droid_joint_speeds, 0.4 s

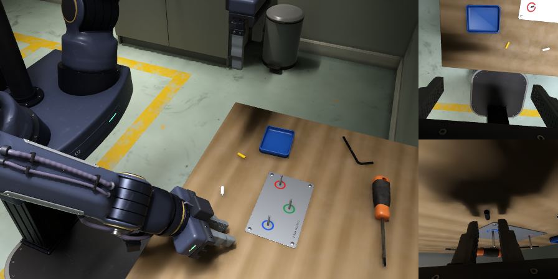R joints 32 47 30 106 -21 2 -44, 562 -151 848, 52 48 -70, -67 74 0, 24. L joints -20 29 -1 78 -19 80 24, 497 129 1068, 0 0 -100, 0 -100 0, 110. Torso joints 498. Camera 700 -540 1453, -29 68 -67, 92 39 0

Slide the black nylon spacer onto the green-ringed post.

[0.01, 0.06, -0.02, -0.01, -0.02, -0.04, -0.02, 0.78, 0.00, 0.00, 0.00, 0.00, 0.00, 0.00, 0.00, 0.00, 0.000]
